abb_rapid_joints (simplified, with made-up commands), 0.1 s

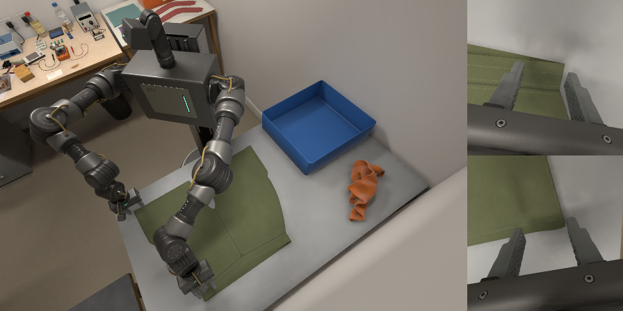R joints 109 4 -125 91 -56 18 -50, 541 -78 48, 0 0 -100, 71 -70 0, 50. L joints 95 10 -121 40 -68 -1 -11, 754 323 52, 31 32 -89, 72 -70 0, 50. Torso joints 634. Camera 739 509 996, -49 -21 -85, -26 96 -9
T_ROB_R: MoveAbsJ [108.5,4.3,-125.1,90.8,-56.1,18.3,-49.5], v10, fine, tool0;
T_ROB_R: g_MoveTo 50.5;
T_ROB_L: MoveAbsJ [94.8,10.3,-121.1,40.2,-68.0,-0.5,-10.6], v10, fine, tool0;
T_ROB_L: g_MoveTo 49.8;
Set_torso [634.3];

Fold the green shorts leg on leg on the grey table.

T_ROB_R: MoveAbsJ [106.8,3.7,-125.5,90.0,-55.6,16.9,-49.4], v100, fine, tool0;
T_ROB_L: MoveAbsJ [93.1,10.2,-121.3,39.1,-66.5,-0.7,-11.0], v100, fine, tool0;
